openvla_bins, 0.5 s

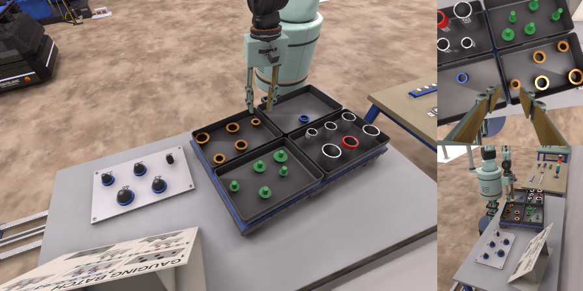R 157 -153 767, 8 72 69, -99 10 1, 56. Base. Camera 666, -7 -64 -77

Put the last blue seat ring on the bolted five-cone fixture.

161 126 123 132 114 116 71 128 128 128
